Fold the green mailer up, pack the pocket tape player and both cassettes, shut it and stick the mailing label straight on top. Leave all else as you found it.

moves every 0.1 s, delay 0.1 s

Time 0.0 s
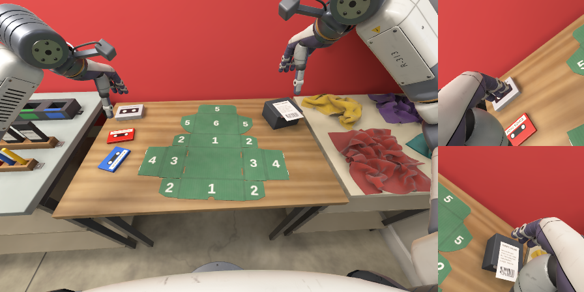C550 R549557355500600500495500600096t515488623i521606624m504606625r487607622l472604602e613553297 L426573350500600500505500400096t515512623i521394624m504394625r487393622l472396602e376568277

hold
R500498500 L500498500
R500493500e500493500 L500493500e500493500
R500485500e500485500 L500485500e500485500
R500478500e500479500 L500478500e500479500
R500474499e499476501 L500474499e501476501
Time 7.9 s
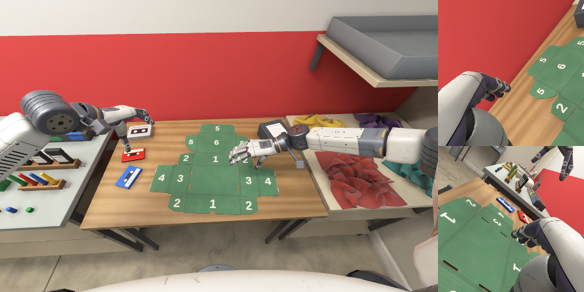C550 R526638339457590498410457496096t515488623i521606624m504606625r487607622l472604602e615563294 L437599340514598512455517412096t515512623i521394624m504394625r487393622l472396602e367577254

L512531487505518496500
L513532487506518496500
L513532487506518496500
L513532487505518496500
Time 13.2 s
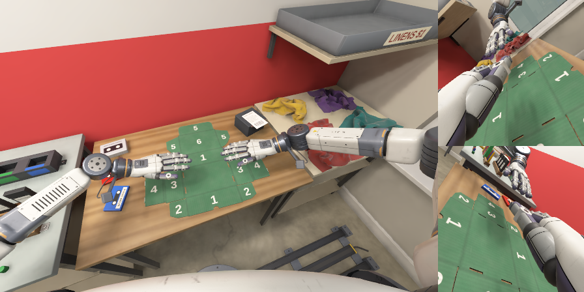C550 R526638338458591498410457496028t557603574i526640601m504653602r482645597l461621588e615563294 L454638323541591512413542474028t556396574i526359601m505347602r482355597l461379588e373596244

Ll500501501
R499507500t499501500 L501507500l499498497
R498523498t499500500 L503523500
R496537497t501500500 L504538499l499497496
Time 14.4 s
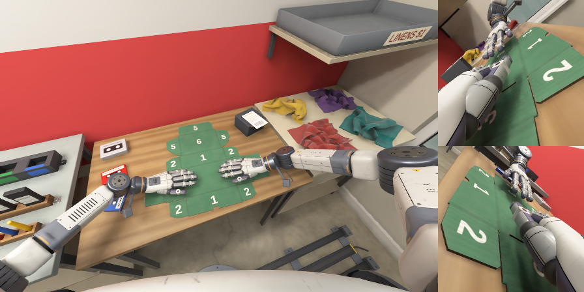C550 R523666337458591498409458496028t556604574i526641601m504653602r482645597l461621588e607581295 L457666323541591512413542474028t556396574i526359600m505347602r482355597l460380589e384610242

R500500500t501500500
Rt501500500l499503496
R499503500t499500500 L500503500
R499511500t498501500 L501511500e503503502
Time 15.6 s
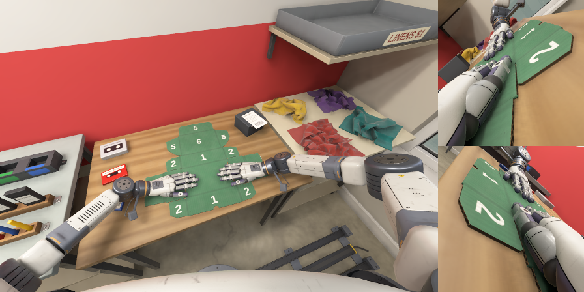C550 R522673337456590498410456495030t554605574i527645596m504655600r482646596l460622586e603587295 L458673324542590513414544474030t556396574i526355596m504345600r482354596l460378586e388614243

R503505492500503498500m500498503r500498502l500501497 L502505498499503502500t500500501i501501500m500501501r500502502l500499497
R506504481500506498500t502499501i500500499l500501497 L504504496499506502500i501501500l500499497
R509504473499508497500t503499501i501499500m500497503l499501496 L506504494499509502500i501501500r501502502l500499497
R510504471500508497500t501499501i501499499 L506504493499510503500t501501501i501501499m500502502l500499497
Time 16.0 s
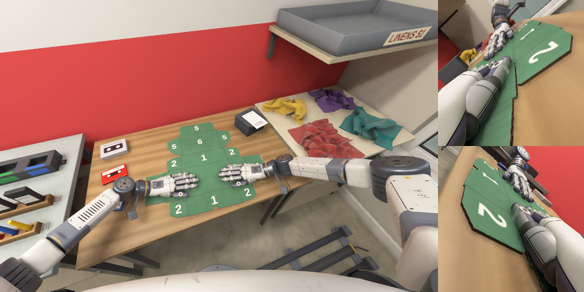C550 R523673334456590500410456500030t554604574i526644596m504655601r482645597l460622586e607587292 L459673323543590512414545477030t555396574i526356596m504345601r482355597l460378586e388614244

R509504471500508498500t501499500i502499499r501498503 L507504493499510503500i501501499r501502502l500499496
R509505472500508498500i502500497l500500501 L507505493500510502500i502500498m501503503r501502503l500498495
R509505472500509498500i503501497m501497504l500501500 L507505494500510502500i502499497
R509504472500508498500i502502496l500500501 L507504494499509502500i502500498l500500501
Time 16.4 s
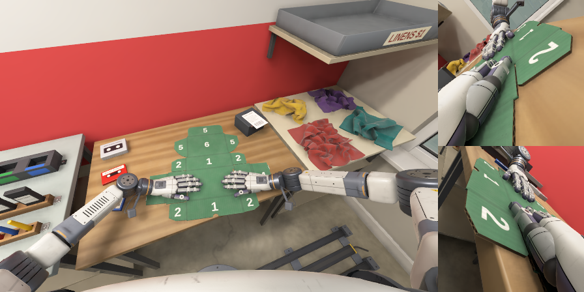C550 R526673323457590505411457511031t557603574i526645595m503654600r482646596l460623583e616587283 L461673321544590506411544488030t555396574i527356595m503346601r482355597l460377584e390614247

R506504480500505498500t498501501i501500498m502496505l501499501 L505504495499507502500i500501501l499499501
Ri499498503r502497503 Li499502504r501503503l500500502
R501504497t500500501i499498504m502495506 Lm501503504l500502502
Rt501499501i499500502m503495506r502497504l500500501 Li499501502
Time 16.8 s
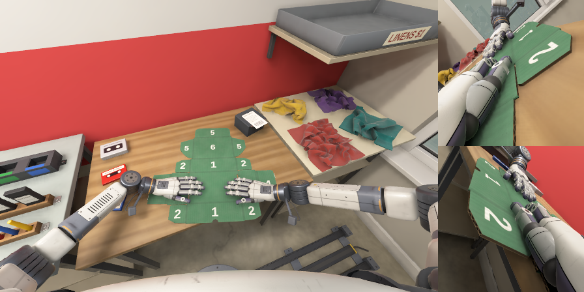C550 R528673316458590509412457518030t555605574i528645593m503655600r482646596l460623584e621587276 L463673319544590502410544496030t555396574i528356595m504346601r482355597l460375583e391614250

Rt502498501r502496504 Lm502504504
R501501499t503498501i499498503 L500500499m502504504r501503504
R501492498500500498500t503498500r502497503 L500490499i499501502
R503484496502500497500t502499500i500498502m503495505r501497504 L500479501500498503500i499501502
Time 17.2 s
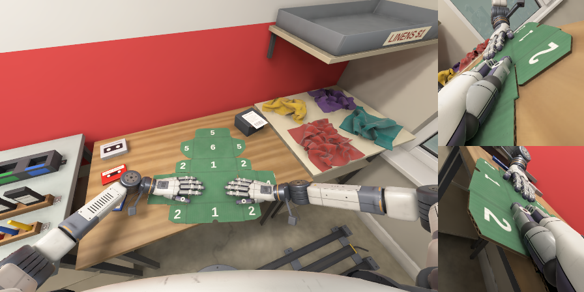C550 R528673316458590509412457518031t555604575i527645595m504654601r483645597l460623585e621587275 L463673319544590502410544496029t556396575i527356596m504347602r482355597l460377585e391614250

R506480491506501494500r500499502 L500471506500493504500i500500501m501501501r501500500e483485498
R509482487510501491500t499501500m499502498r499501499 L500471510499488504500t500499500m499498498r500498498e483483498
R510485484512502490500m498504496r499502498 L500474513498484504500i500500499m499497497r499498497
R511488483512502490500 L500478514497482505500
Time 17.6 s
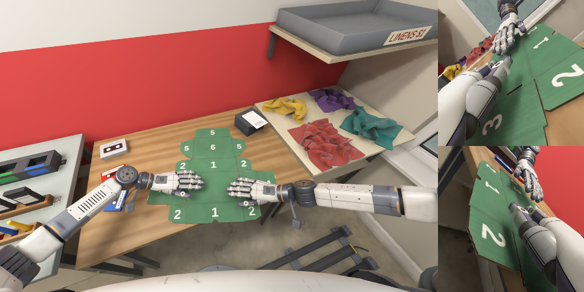C550 R531666313465592516409462516029t557603575i527643597m506650606r483643600l460623585e626581272 L463663321540592505409540487028t556397575i527356597m506349604r483357600l460378585e385609249

R512490483512502490500r499501499 L499480515497481506500
R512490483512502490500 L499479515498481505500i500501500
R511490483512502490500 L500480514498481505500i500501500
R511491483513502490500 L500479515498481505500i501497496
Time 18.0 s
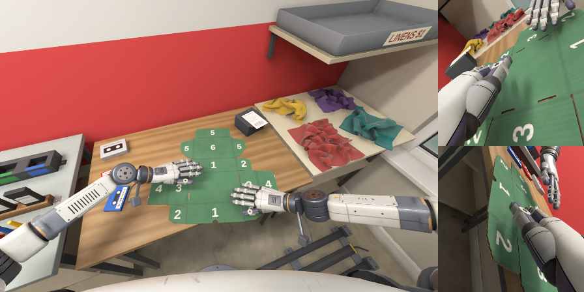C550 R536661306479592533405473514029t556604575i527643597m505653602r482645598l460623585e632576264 L462654327530595511413532462028t556396575i526360601m505347602r482356598l460378585e380603249

R511491484513501490500 L501479515498481505500
R511491484512502490500 L500479516498481505500
R511491484512502490500 L500480516497481505500
R510492486510502492500 L500483514498483504500i500497496
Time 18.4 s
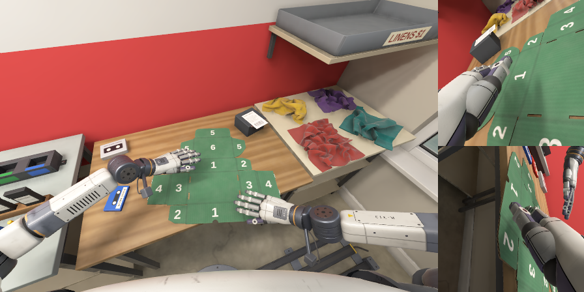C550 R541657300493587550402485513029t556604575i527643597m505653602r482645598l460623585e635574256 L462646333520597515424525439028t556396575i527360601m505347602r482356598l460378585e379602252

R505495492506501495500 L500490508499490502500
hold
hold
hold
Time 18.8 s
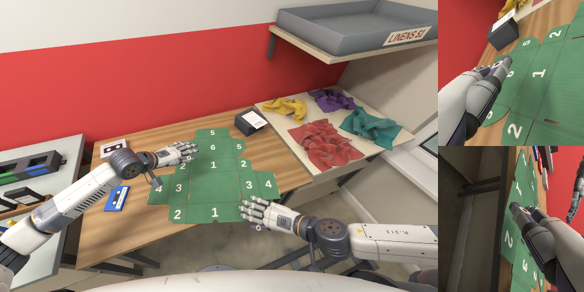C550 R544655297501581558401492513029t556604575i527643597m505653602r482645598l460623585e636573253 L462641337514598515434521428028t556396575i526360601m505347602r482356598l460377585e382604253

L500500500i500496495
Li500501500m500502502
Lt503502501i498522512m500516512r501507507l500502502
Lt506504502i497546512m500542517r502529516l502514511
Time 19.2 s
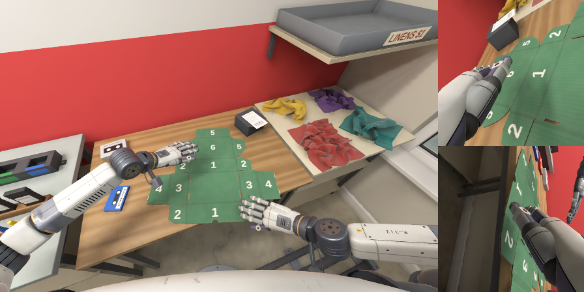C550 R544655297501582558401492513029t556604575i527643597m505653602r482645598l460623585e636573253 L462641337514598515434521428027t556396575i526361602m505348603r482356598l460378585e382604253

Lt505505504i497552503m500559509r503547512l505533513
Lt506505503i499537492m500549499r503552501l507545506
Lt505504502m500527494r502534495l506538496
Li500506496r501518496
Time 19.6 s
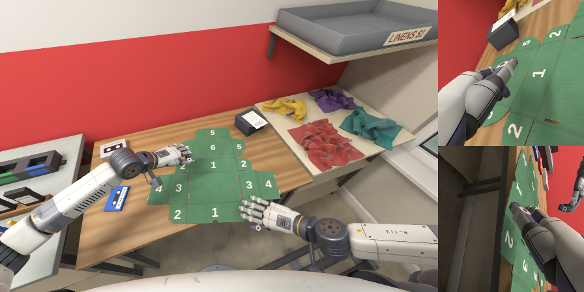C550 R544655297501582558401492513029t556604575i527643597m505653602r482645598l460623585e636573253 L462641337514598515434521428000t562402578i523416607m505409615r486409610l466417597e382604253

Lt502502501m500504497r501508497l501508496
L500500501500499500500
L504500517499494501500
L509500538498487501500t500501501r500501500
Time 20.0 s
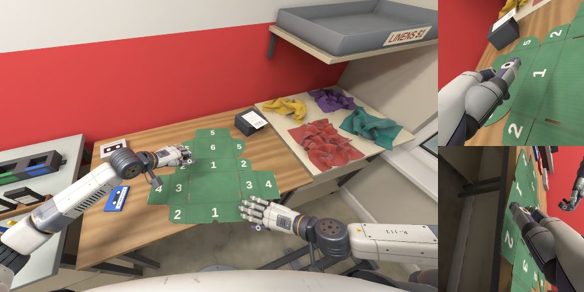C550 R544655297501582558401492513029t556604575i527643597m505653602r482645598l460623585e636573253 L462641338514598515435521427000t565404579i523419605m505415611r487421605l468431591e382604253

L512500553497483501500
R501501501 L513500556497481501500
L512499555497481502500
L512499554497481502500
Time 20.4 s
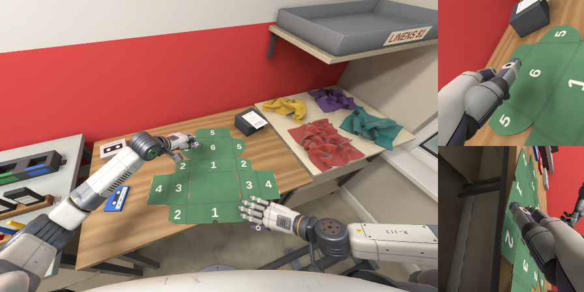C550 R544655297501582558401492513029t556604575i527643597m505653602r482645598l460623585e636573252 L466641358509599514454516413000t565405580i523419605m505416611r487422606l468431591e396610266

L512499554498481501500
L512500554498481501500
L512500555497481502500
R500501500 L512500555497482502500
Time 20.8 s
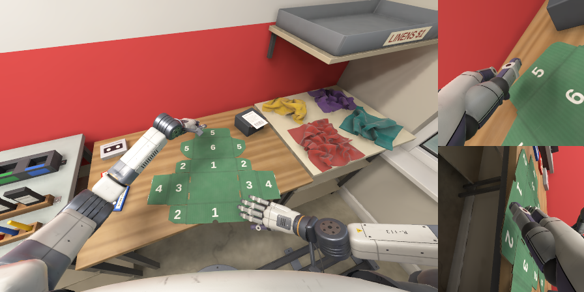C550 R544655297501582558401492513029t556604575i527643597m505653602r482645598l460623585e636573253 L471641380504599511478511403000t565405580i523419605m505416611r487422606l468431591e415611282

R500510500 L511503553498483502500
R500522500 L510509548499484501500
R500524500 L508520534499488501500
R500517500 L506530520500494501500
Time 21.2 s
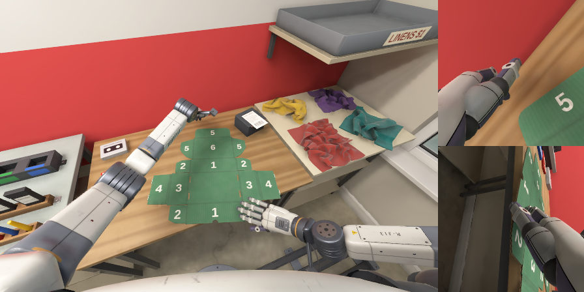C550 R544661297501582558401492513029t556604575i527643597m505653602r482645598l460623585e635576253 L475644401501600507501507400000t565405580i523419605m505416611r487422606l468431591e436601297

R500512500 L503537510
R500513499 L502538506e519490506
R500510500 L501527504e512491505
L499512502e504496503
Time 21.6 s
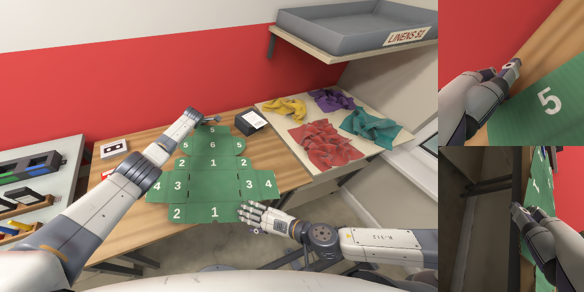C550 R544665297499582558401490513031t556604575i523645594m504654601r482645598l460623585e634579253 L477658405500600507504507400000t565405580i523419605m505416611r487422606l468431591e447595302

Ri504497503m501499500 L499502500500499500500
Ri505497504 L499500500
Rm501499501
Ri506497504m502499502
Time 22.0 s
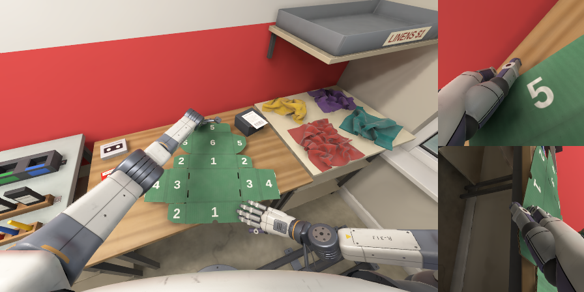C550 R544666297499582558401490513031t556604575i524645594m504654601r482645598l460623585e634580253 L477659405500600507505507400000t565405580i523419605m505416611r487422606l468431591e449593302

Ri506496505 L500501497
Ri507495505 L501500490498500500500
Ri507495506 L501500483496500500500
Ri507495505 L502499480495500499500
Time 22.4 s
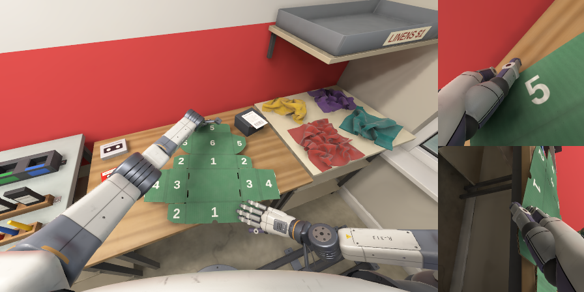C550 R544665297498582558401489513030t556604575i525645595m504654602r482645598l460623585e634580253 L477659403499600505505505400000t565405580i523419605m505416611r487422606l468431591e447596301

R501502500i507495505m501499501 L501500483495500499500
R501496500500500497500i507496504 L501500490
R501491502499500498500i506495505m500499501 Li500501500
R499489505496498500500m499500500
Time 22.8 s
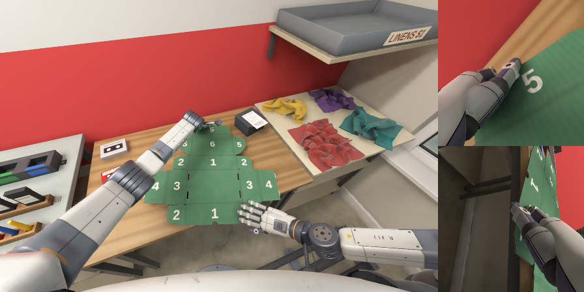C550 R544664297498582558401489512029t556604575i530643597m505653603r482645598l460623585e634579253 L478659397500600500505500400000t565405580i523419605m505416611r487422606l468431591e442600298

R496491508492496503500i502497503
R492495511488494506500m499501499 Lt499500500
R490500513486493508500i496502498 Li500501500
R489501514486493509500i494504497
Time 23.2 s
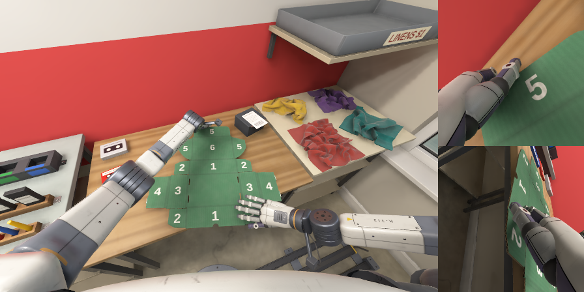C550 R541661300490588546401485507028t556604575i533639601m504653602r482645598l460623585e635575256 L478659396500600500505500400000t564404580i523420605m505416611r487422606l468431591e442600298

R490501514485493510500
R490501514485493510500i497502498 Lt501500500
R490502515485493509500i499501498
R489503515485493509500i500502498 Li500500499
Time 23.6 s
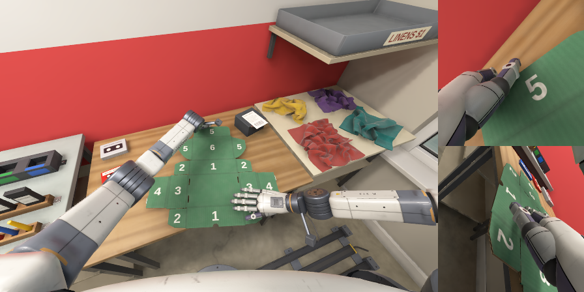C550 R536662305473593525404472502030t556604575i527643598m504654602r482645598l460623585e631572268 L478659396500600500505500400000t564405580i523420605m505416611r487422606l468431591e442600298

R488504518486493509500i500501498
R486508523486493509500i500501498
R485513527489494507500i500500499 Li500499500
R486518528494497504500i500500499
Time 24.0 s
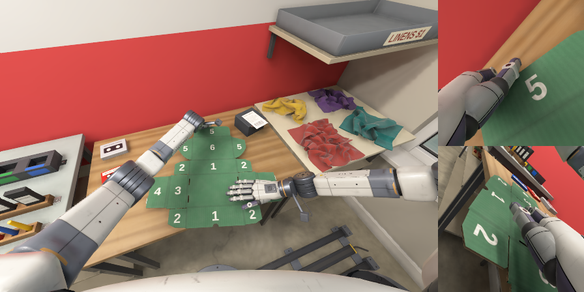C550 R530665312460592503408460499030t556604575i527643597m504654602r482645598l460623585e623573282 L478659397500600500505500400000t565405580i523420604m505416611r487422606l468431591e442600298

R488522523i499500500
R494523512i500500501
R498519504
R501511500r500501499
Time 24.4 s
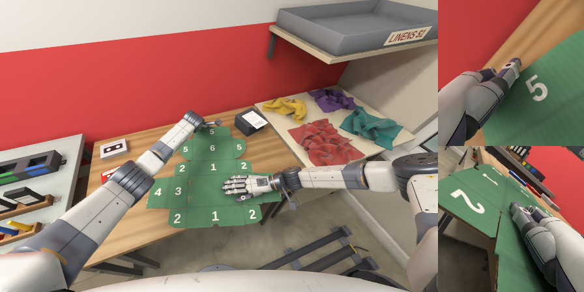C550 R526673320457590500410457499031t556604575i527645596m504655600r482646597l460623585e613580290 L478659396500600500505500400000t565405580i523419604m505416611r487422606l468431591e442600298

Rr500500499l500500499
R501506500500500498500i500498502 Li500501501
Rm500498503l500499500
Rt499499501m500497503r500498503l500499501
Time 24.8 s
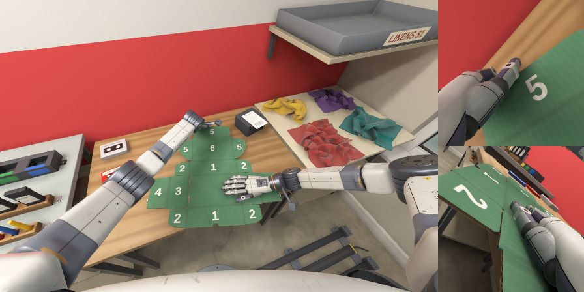C550 R526673320456590499410456499031t556604574i527645595m505655600r482647595l460623584e612582290 L478659397500600500505500400000t565405580i523419605m505416611r487422606l468431591e442600298

Rm500496504r500498502l499501500
Ri500497503r500498503 L500501501
Rt499500502m499496504r500497503l500499501 L500501502
Rt500499502i499497503l500499501 Li500500499
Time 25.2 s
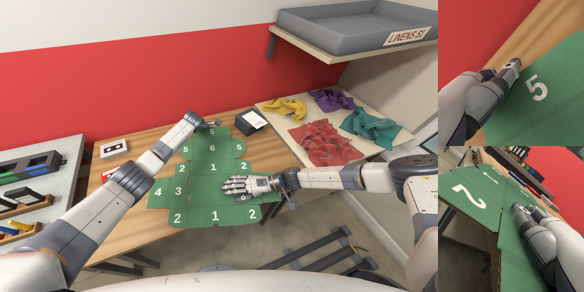C550 R526673320456590499410456499030t554604574i527645595m505655600r483646596l459624584e612582290 L478659397500600500505500400000t565405580i523420605m505416611r487422606l468431591e442600298

Rr500497504l501499501
Rt501499501i499497504m499496504
Rt501499501m499496505r500497504
Rt502499501r500497503 L500499500
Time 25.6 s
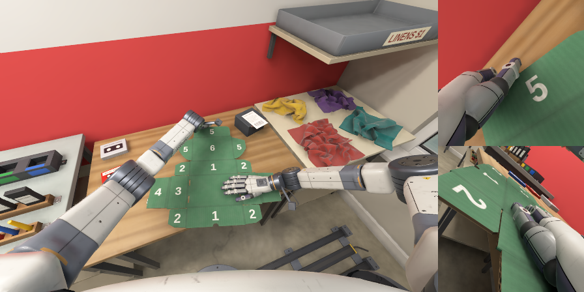C550 R526673320456590499410456499030t554604574i527644596m504654600r482646597l460623585e612582290 L478659397500600500505500400000t565405580i523420605m505416611r487422606l468431591e442600298

Rt500499501i500496504r500497503 L499484495
Rt501499501m499496505 L499464489
Rt501499501 L499452485
Rt500500501i499496504m499495505r500497504 L500449483
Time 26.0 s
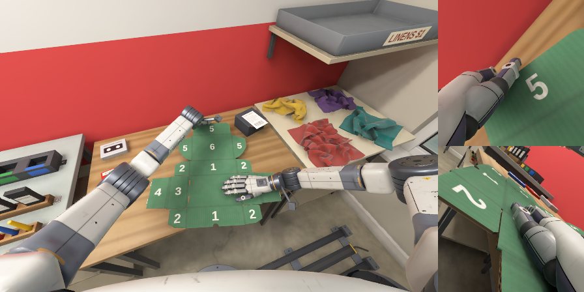C550 R526673320455590499410455499030t554604574i527644596m504654601r482645597l460623585e612582290 L478649394500600501505501400000t565405580i523419605m505416611r487422606l468431591e438601297

Ri499496505 L501450481
Rt501499501m499495505 L501450479e483494501
Rt501499501r500498502 L502453475i500501500e484494501
Rt502499501 L502455472e486495501
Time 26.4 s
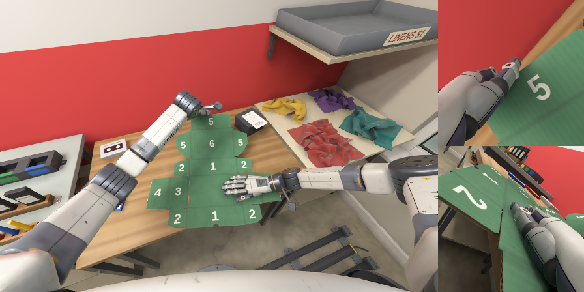C550 R526673320455589499411455498029t555604575i527644596m504654601r482645597l460623585e612582290 L478628385500600501505501400000t565405580i523419605m505416611r487421606l468431591e430601296

L502458467499500500500
Rm499495506r500497503 L503460464
Rt502499501r500496503 L503464461497500500500
Rt501499501 L503467460494500500500
